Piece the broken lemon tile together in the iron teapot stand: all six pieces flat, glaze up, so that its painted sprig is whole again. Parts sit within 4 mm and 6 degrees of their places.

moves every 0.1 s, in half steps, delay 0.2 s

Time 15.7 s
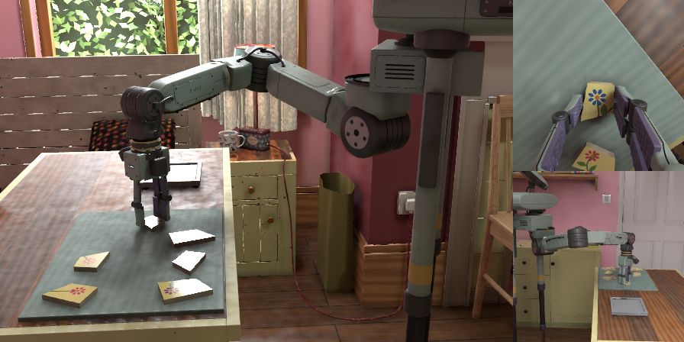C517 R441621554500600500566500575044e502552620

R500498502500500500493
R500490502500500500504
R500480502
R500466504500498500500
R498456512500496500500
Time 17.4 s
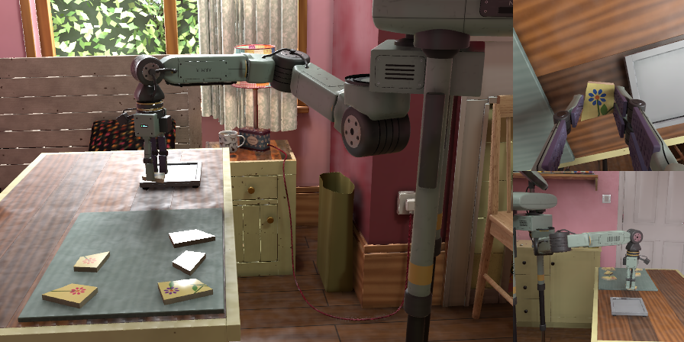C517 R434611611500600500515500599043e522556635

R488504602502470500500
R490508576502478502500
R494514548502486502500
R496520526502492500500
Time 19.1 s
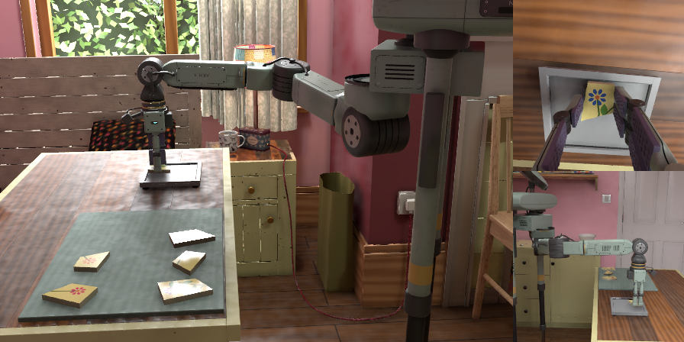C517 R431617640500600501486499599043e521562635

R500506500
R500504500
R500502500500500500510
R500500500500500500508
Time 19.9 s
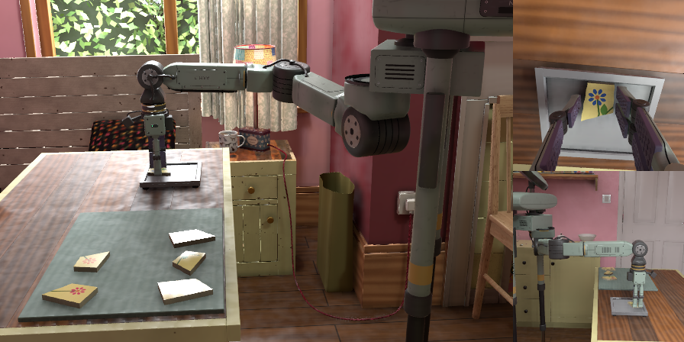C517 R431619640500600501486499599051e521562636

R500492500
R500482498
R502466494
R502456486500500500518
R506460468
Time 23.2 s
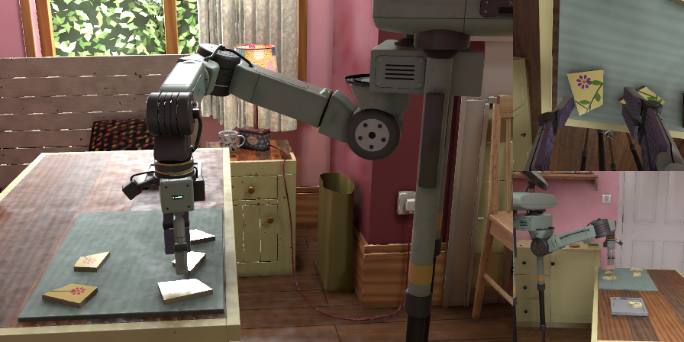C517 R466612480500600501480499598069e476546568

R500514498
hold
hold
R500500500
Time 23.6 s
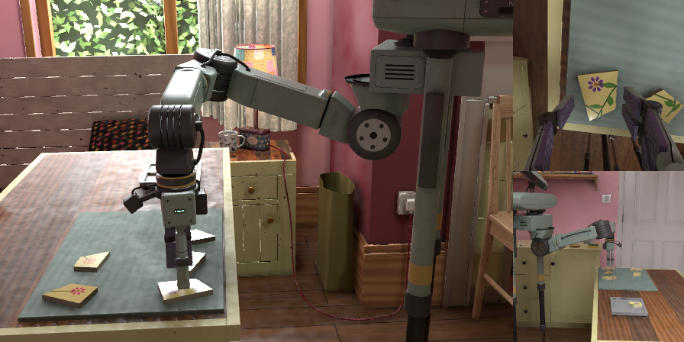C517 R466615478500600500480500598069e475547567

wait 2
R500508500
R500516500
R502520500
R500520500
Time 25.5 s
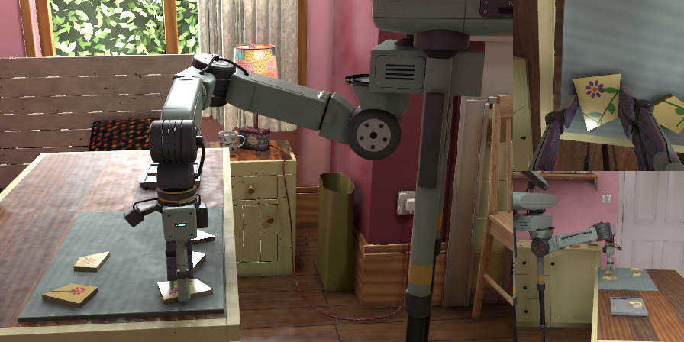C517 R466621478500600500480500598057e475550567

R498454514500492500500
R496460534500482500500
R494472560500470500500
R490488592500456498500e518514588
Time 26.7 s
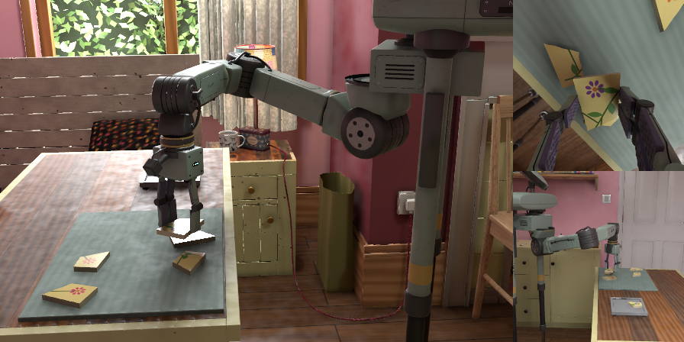C517 R460611530500600499410500544057e497556616

R484500644502428500500
R484500642500428500500
R484500640500428500500e584506550
R484500642502428500500e576496538
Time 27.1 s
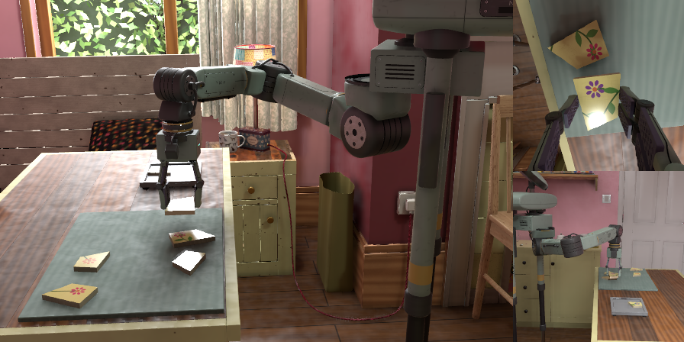C517 R457611559500600499400500494057e515563632

R484500642502426500500
R484500642502426500500
R482500640502428500500e554488518
R484500640502428502500e544482512
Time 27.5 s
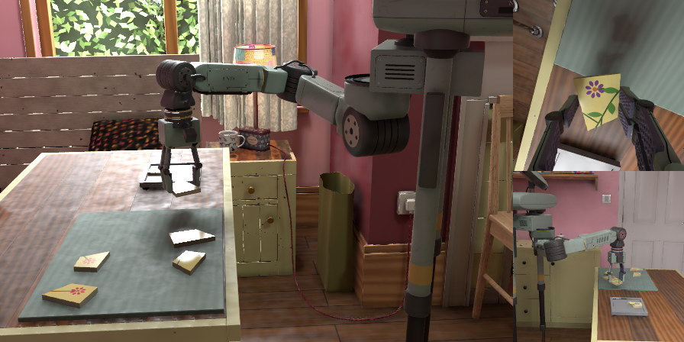C517 R454611589500600499417499445057e530565639

R484498642502428502500e536494510
R484500636500430502500
R484500628502434500500
R486504606502446500500
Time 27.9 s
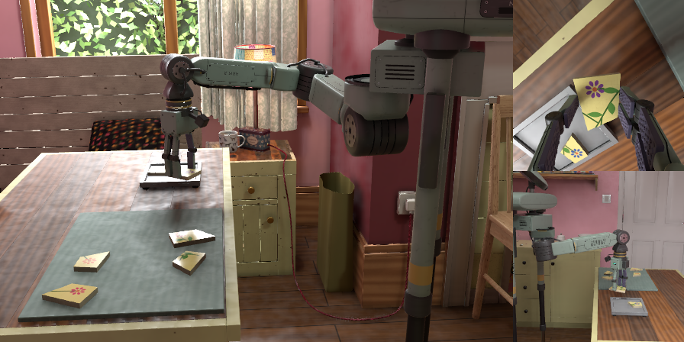C517 R451611618500600499455499411057e537564642

R490508580502458502500
R492516552502472502500
R496520528502484500500
R496518510
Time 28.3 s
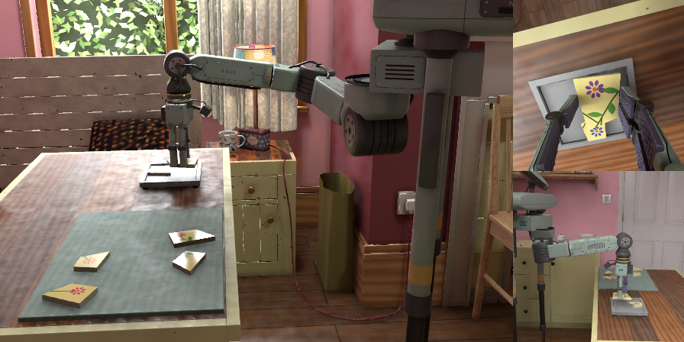C517 R448612639500600499489499401057e538566642

R498510502
R498504498
hold
hold
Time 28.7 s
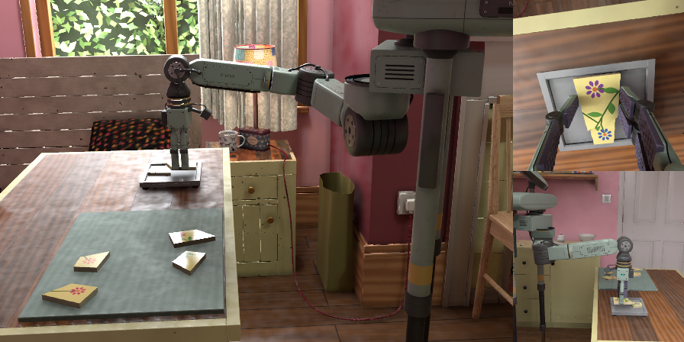C517 R448615641500600500494500400057e537567642

R500500500
hold
R500504500
R500506500
R500508500
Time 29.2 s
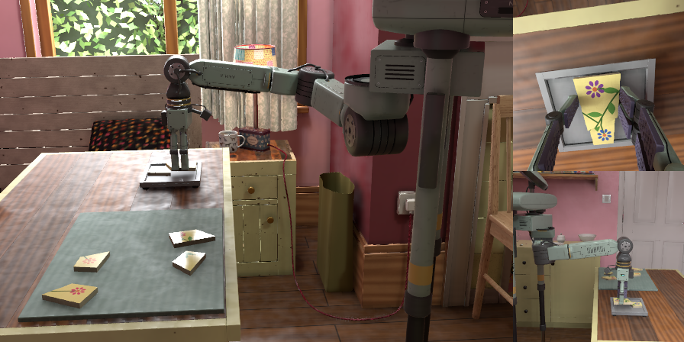C517 R448616641500600500493500400057e537567642

R500508500
R498510500
R498508500
R498508500
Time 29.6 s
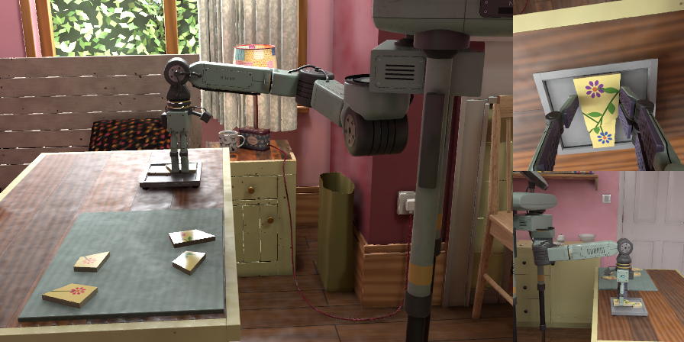C517 R448618641500600500493500400057e537568642

R500508500
R500506500
R500502500500500500510
R500500500500500500507
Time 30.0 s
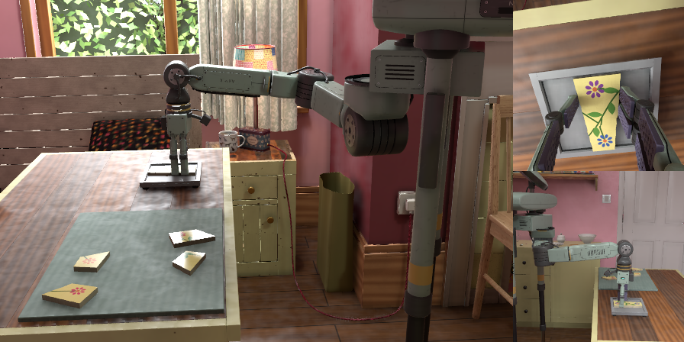C517 R447619641500600499493499400057e537569642

hold
hold
hold
hold
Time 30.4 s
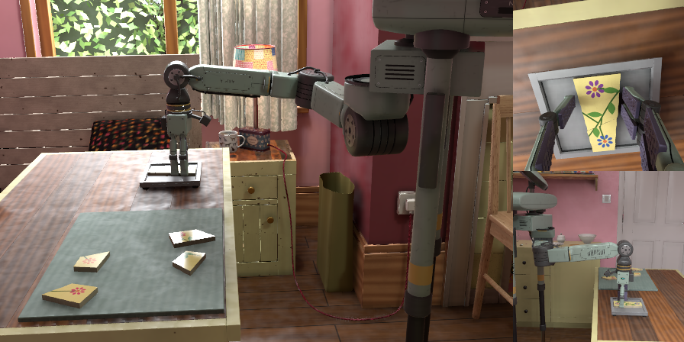C517 R447619641500600499493499400067e537569642

hold
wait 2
R500492500
R500480500
R500464496
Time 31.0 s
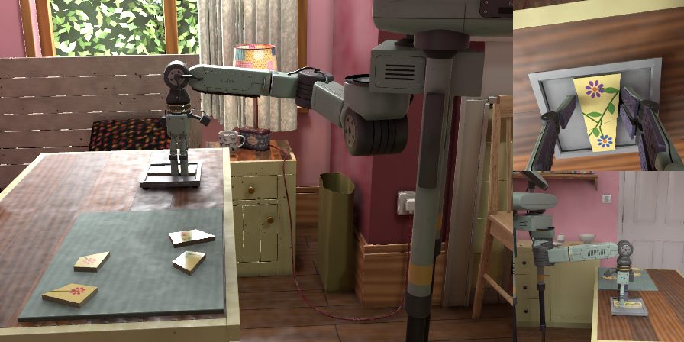C517 R447619641500600499493499400064e537569642

R502454486500504500494
R504458466500514500500
R508470446500522500500
R510488418500532500500
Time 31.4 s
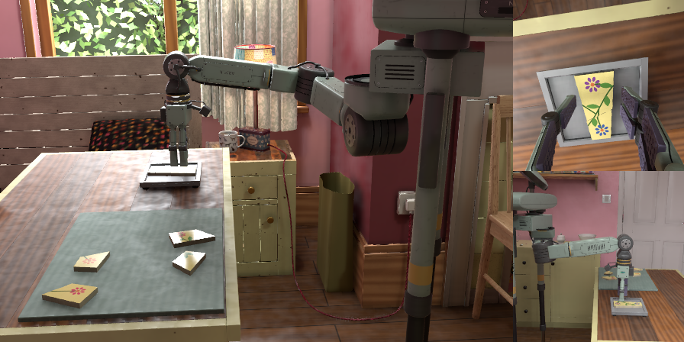C517 R448610638500600500489500401059e537564642

R512496398500542500500
R516500382500548500500
R518500376498550500500
R518502368498552500500
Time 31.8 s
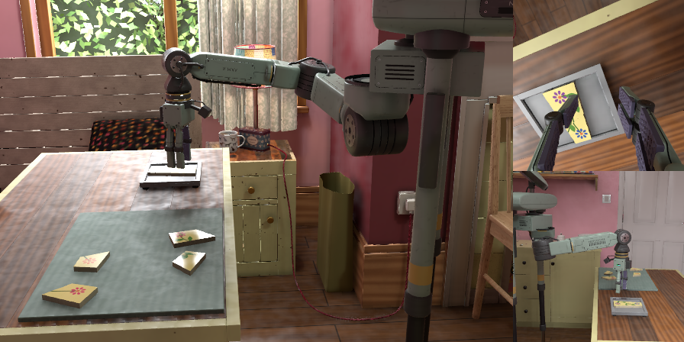C517 R451609618500600500462500407058e537562641

R516502370498552500500
R516502370498554498500
R516500368498554498500
R516502372498552500500
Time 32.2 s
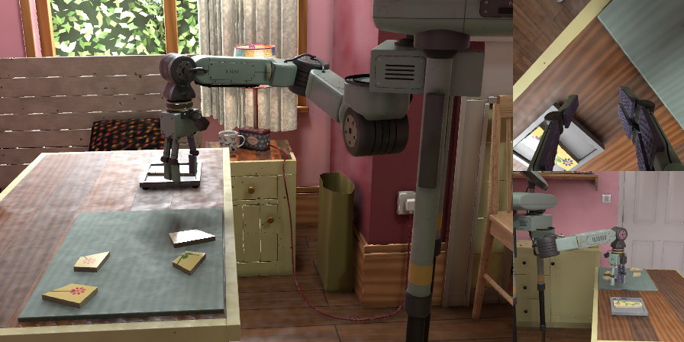C517 R454609591500600500430500428058e530558639

R518502372498552500500
R518500368498554500500
R516500372498552500500
R516500372498552500500
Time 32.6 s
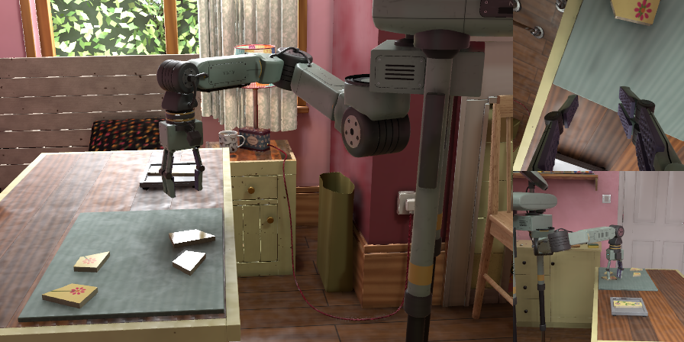C517 R458609563500600500408500460058e518552631

R516502370498552500500
R516500368498552500500
R516500372498552500500e424480416
R516500376500552500500e422508420
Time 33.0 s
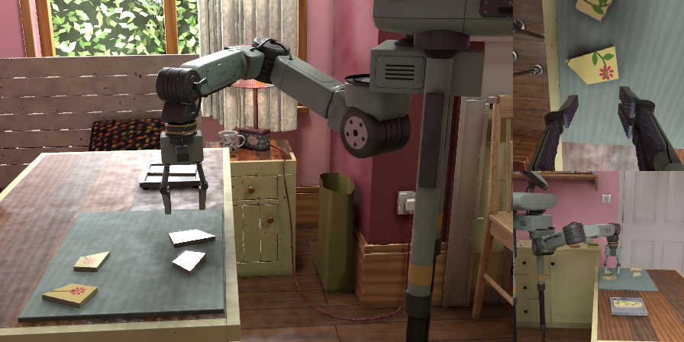C517 R462610537500600500400500496058e502545617

R516502386498548500500e432510418
R512506402498540502500e448502426
R510512424498530502500
R504520454498520500500
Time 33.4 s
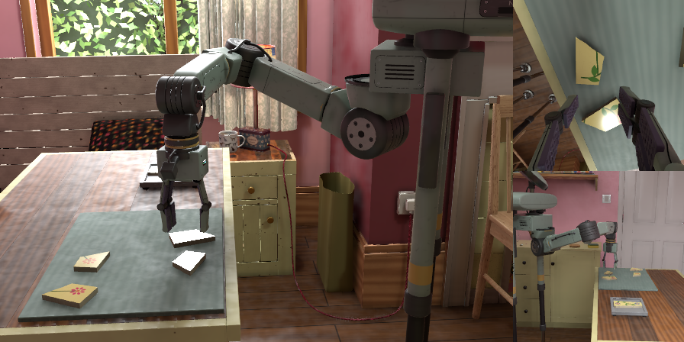C517 R465610512500600501405500530058e488545600

R502524474498512500500
R500520490
R502512498
R500506500500500500500
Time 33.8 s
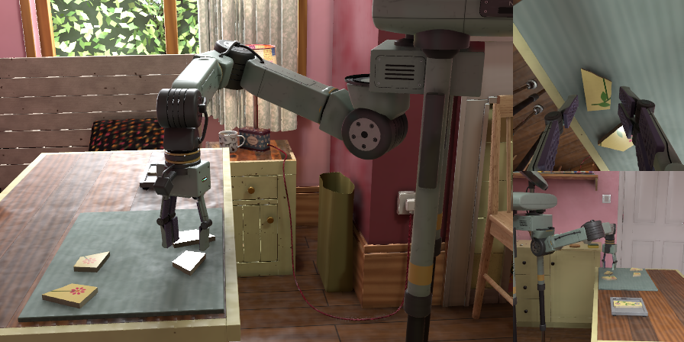C517 R466614506500600500408500539058e484546594

hold
hold
hold
R500508500
R500516500
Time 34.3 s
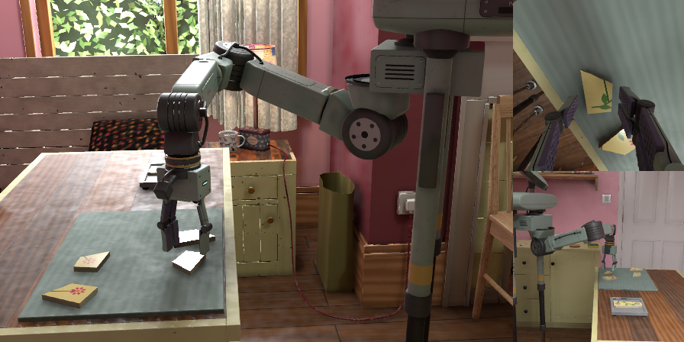C517 R466615506500600500408500539058e484546594

R502520500
R502518500
R500514500
R498512500
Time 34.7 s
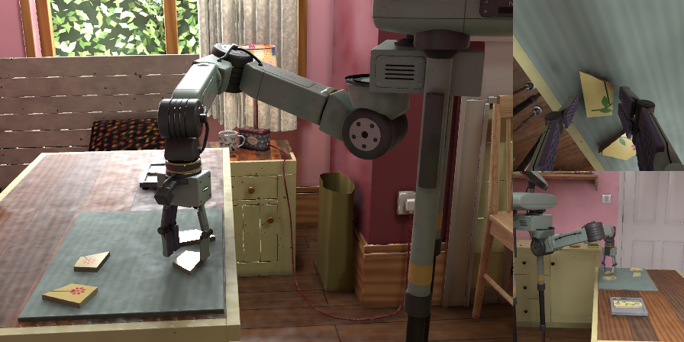C517 R466619506500600500408500539058e484548594

hold
R500504500500500500483
hold
hold
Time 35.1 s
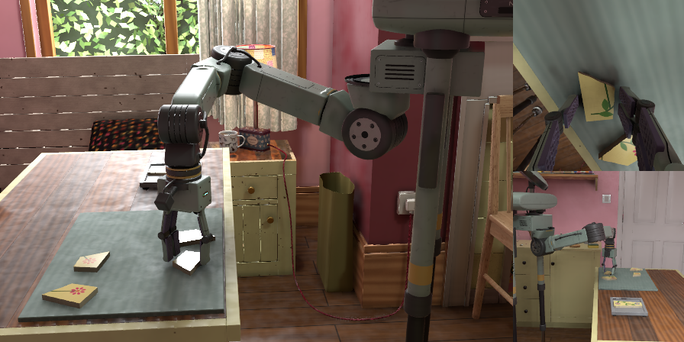C517 R466620506500600500408500539058e483548594

hold
hold
hold
R500498500500500500493
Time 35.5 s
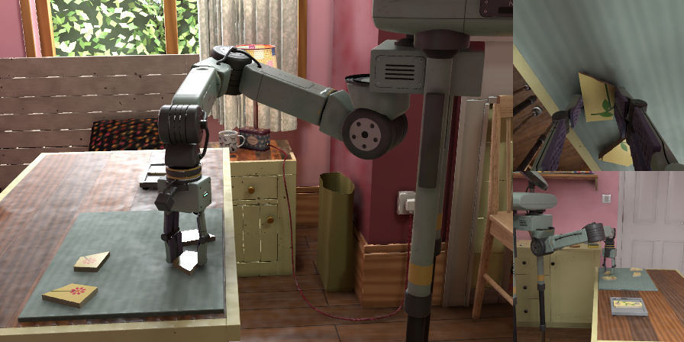C517 R466621506500600500408500539046e483548594

R500490500500500500504
R500480502
R500464506500502500500
R498454512500504500500
R496460532500508500500
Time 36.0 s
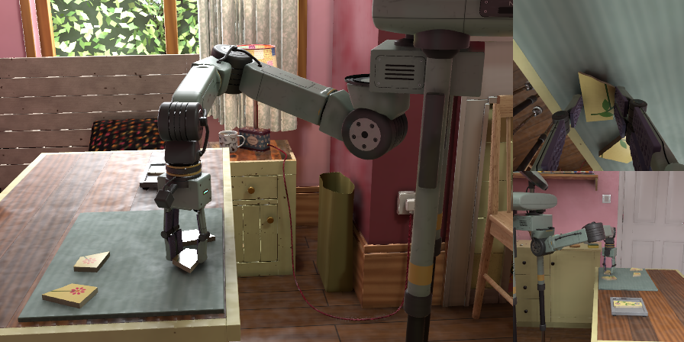C517 R466618506500600500408500539045e484547594

R492472554502516500500e524506546
R490486584502524500500e532528568
R486496602502530500500e546522578
R484500618502534500500
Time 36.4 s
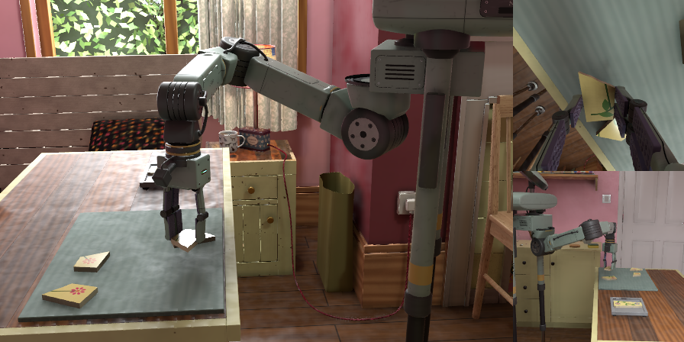C517 R465610514500600500412499547045e490547604

R484500626504536500500
R484500630504538500500
R484500626502536500500
R482500632502538500500
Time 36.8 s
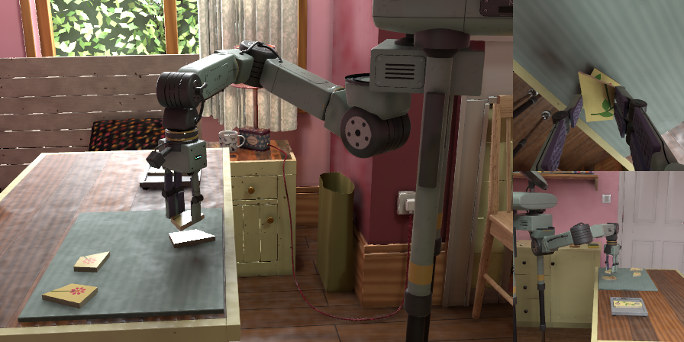C517 R462610539500600502426499567045e504548621

R482500628504538500500
R482500628504538500500
R484500626504536502500
R484500628504536502500
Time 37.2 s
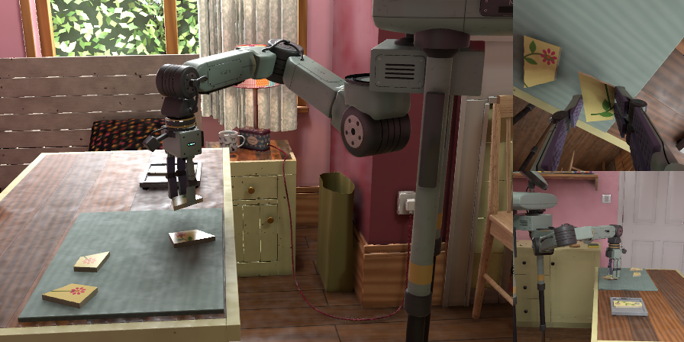C517 R458610566500600503448498585045e521548632

R484500628504536502500
R482498628504538502500
R484500626504536502500
R484500622504534502500e530510512
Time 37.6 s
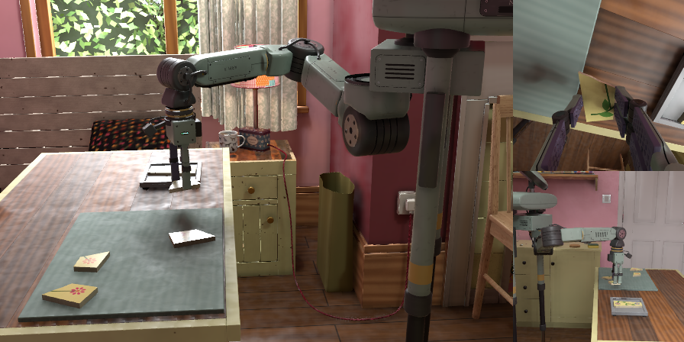C517 R454610593500600505472496596045e533549637

R484500614504532502500
R486504594502528502500
R490508574502522502500
R494514548502514502500
